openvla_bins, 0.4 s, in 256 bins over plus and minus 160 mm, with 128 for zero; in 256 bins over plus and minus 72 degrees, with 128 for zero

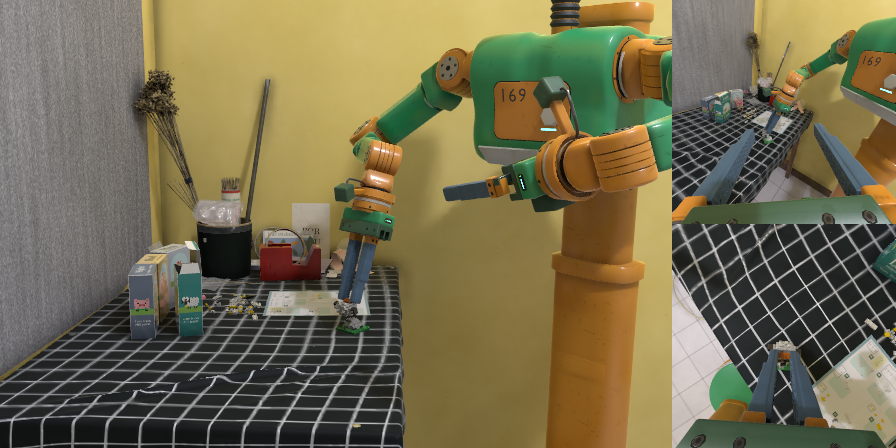R 23 114 1175, -23 97 -7, -73 -13 67, 15. L 179 -52 887, -39 4 92, 87 -32 38, 80. Camera 378, 0 -98 -18

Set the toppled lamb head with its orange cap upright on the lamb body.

141 127 141 109 125 145 0 128 128 128 128 128 128 255
